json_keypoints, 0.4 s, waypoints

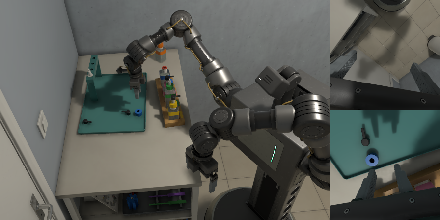R 311 -643 116, -1 0 -100, -66 -75 1, 37. L 457 24 291, 0 0 -100, 0 100 0, 110. Base. Camera 914 521 1289, -39 -59 -71, -82 58 -4
{"right": {"points": [312.2, -642.6, 236.2, 330.2, -621.3, 116.1, 292.7, -664.1, 116.4]}, "left": {"points": [456.9, 23.5, 411.3, 457.0, 88.6, 291.3, 457.1, -41.4, 291.2]}, "base": [0.0, 0.0, 0.000]}

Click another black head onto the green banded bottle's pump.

{"right": {"points": [378.9, -647.0, 187.0, 399.7, -628.1, 66.9, 358.1, -667.0, 67.0]}, "left": {"points": [457.5, 23.2, 411.0, 457.5, 88.2, 291.1, 457.5, -41.8, 291.0]}}
